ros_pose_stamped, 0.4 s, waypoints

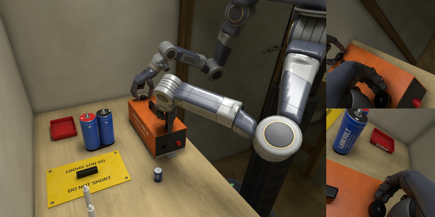R 500 -183 126, 0 0 -100, 100 3 0, 36, tips 15 21 124, 24 72 125, 6 72 125, -10 41 65, -22 39 59. L 421 62 124, 0 1 -100, 15 99 1, 35, tips 15 -21 124, 24 -71 125, 6 -72 125, -10 -40 66, -22 -39 59. Base. Camera 563 734 611, -15 -85 -51, -99 16 3
right_pose: {position: {x: 0.5000, y: -0.1827, z: 0.1256}, orientation: {x: -0.696, y: -0.718, z: -0.001, w: 0.002}}
right_gripper: {position: 0.0358}
right_thumb: {thumb_x: 0.0150, thumb_y: 0.0213, thumb_z: 0.1241}
right_index: {index_x: 0.0239, index_y: 0.0721, index_z: 0.1253}
right_middle: {middle_x: 0.0059, middle_y: 0.0722, middle_z: 0.1254}
right_ring: {ring_x: -0.0099, ring_y: 0.0407, ring_z: 0.0654}
right_little: {little_x: -0.0217, little_y: 0.0394, little_z: 0.0594}
left_pose: {position: {x: 0.4205, y: 0.0625, z: 0.1240}, orientation: {x: 0.073, y: 0.997, z: 0.005, w: 0.000}}
left_gripper: {position: 0.0353}
left_thumb: {thumb_x: 0.0151, thumb_y: -0.0213, thumb_z: 0.1243}
left_index: {index_x: 0.0240, index_y: -0.0714, index_z: 0.1254}
left_middle: {middle_x: 0.0065, middle_y: -0.0717, middle_z: 0.1254}
left_ring: {ring_x: -0.0100, ring_y: -0.0400, ring_z: 0.0658}
left_little: {little_x: -0.0216, little_y: -0.0393, little_z: 0.0592}
base: {forward: 0.0000, left: 0.0000, turn_left: 0.000}

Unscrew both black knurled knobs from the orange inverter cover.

right_pose: {position: {x: 0.5010, y: -0.1822, z: 0.1243}, orientation: {x: -0.912, y: -0.410, z: 0.002, w: 0.000}}
right_gripper: {position: 0.0367}
right_thumb: {thumb_x: 0.0153, thumb_y: 0.0205, thumb_z: 0.1241}
right_index: {index_x: 0.0240, index_y: 0.0723, index_z: 0.1253}
right_middle: {middle_x: 0.0069, middle_y: 0.0721, middle_z: 0.1254}
right_ring: {ring_x: -0.0099, ring_y: 0.0407, ring_z: 0.0664}
right_little: {little_x: -0.0214, little_y: 0.0394, little_z: 0.0595}
left_pose: {position: {x: 0.4225, y: 0.0622, z: 0.1260}, orientation: {x: 0.434, y: 0.901, z: 0.001, w: -0.001}}
left_gripper: {position: 0.0364}
left_thumb: {thumb_x: 0.0152, thumb_y: -0.0214, thumb_z: 0.1243}
left_index: {index_x: 0.0240, index_y: -0.0715, index_z: 0.1254}
left_middle: {middle_x: 0.0065, middle_y: -0.0719, middle_z: 0.1255}
left_ring: {ring_x: -0.0100, ring_y: -0.0401, ring_z: 0.0656}
left_little: {little_x: -0.0214, little_y: -0.0393, little_z: 0.0593}
base: {forward: -0.0001, left: -0.0001, turn_left: 0.000}
